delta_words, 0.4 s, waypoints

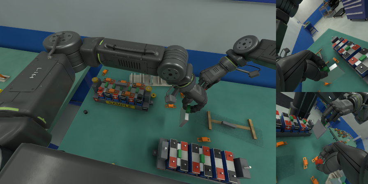R 288 445 326, 0 100 0, -95 0 -31, 10, tips 13 27 104, 20 51 105, 5 50 105, -8 35 47, -18 35 43. L 179 394 205, 0 100 0, -98 0 20, 7, tips 12 -29 105, 21 -48 106, 5 -49 105, -9 -35 47, -18 -35 43. Base. Head 12 55. Camera 1466, 0 82 57, 100 0 0

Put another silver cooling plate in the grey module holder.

R left 1 close 10t501513496i498492497m500495498r500500500l500499501 L right 4 down 1 near 8 tipaway 0 close 7t503484495i498509496m500505498r500500500l500500500 B500500500 E501500
